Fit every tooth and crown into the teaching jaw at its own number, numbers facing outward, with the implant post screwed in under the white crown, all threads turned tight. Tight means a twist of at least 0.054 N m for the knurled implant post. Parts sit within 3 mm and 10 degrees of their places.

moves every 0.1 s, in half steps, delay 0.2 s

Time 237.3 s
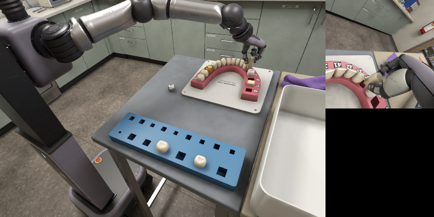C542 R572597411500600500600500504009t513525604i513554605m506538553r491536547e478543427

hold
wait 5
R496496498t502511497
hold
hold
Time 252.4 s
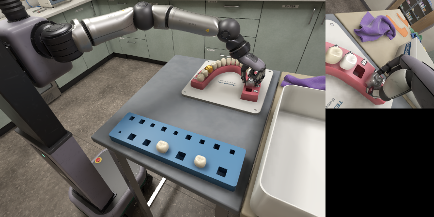C542 R567605390499600500586501449018t513518604i512559605m506538553r491536547e478550429

R490448492500496500500m500500506r500499504e497472502
R478444472500484500500m500500505r500499505e494454499
R460452450500470500500m499500505r500499504e494436492
R447464432502460499500r500499503e497424478
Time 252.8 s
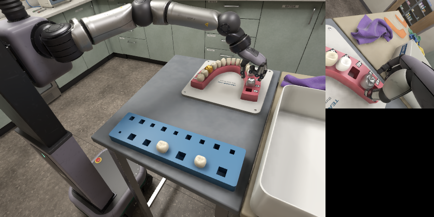C542 R566598389499600500587501450026t512513604i512565605m506537558r491535551e477547429

R439478423500454500500m500500502r500500502e499422464
R437488420499452498500e503428449
R435496421499450498500e506440439
R434498419500450500500e508452431
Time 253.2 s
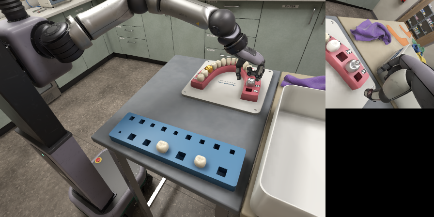C542 R558593378499600501596501471027t513512604i512566605m505537562r491534555e477535427

R435498418500448500500e510464424
R435498418498448501500
R437498420499448498500
R437498420500450500500
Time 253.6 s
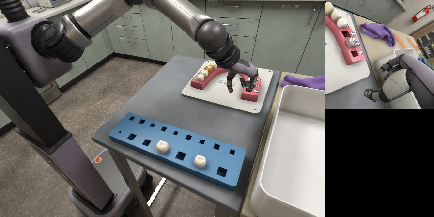C542 R547592364499600501600501499027t513512604i512566605m505537562r491534555e477526416

R437500420500450500500
R437500420500450500500e510510413
R435500421500450500500e508518414
R435498421500450500500e505524413
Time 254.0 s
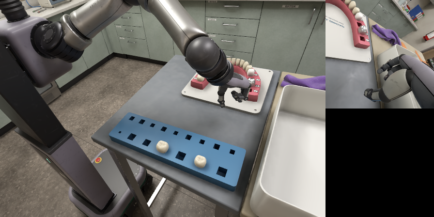C542 R537592351500600500596500528027t513512604i512566605m505537562r491534555e479523402

R437498420500450500500
R437500420500450500500
R437502420500450500500
R437508420500450500500
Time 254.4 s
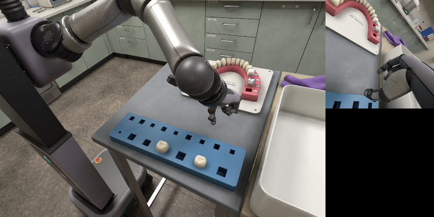C542 R527592337500600500584500555027t513512604i512566605m505537562r491534555e480526388

R439516423500450500500
R441532429500452500500
R448546439500456500500
R464558459500468500500
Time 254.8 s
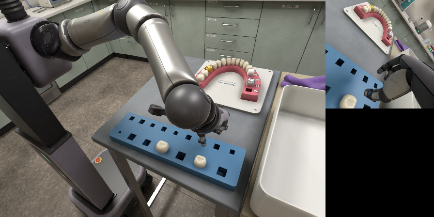C542 R517594323500600500564500577027t513512604i512566605m505537562r491534555e478533372

R480560478500480500500
R491552494
R496538501
hold
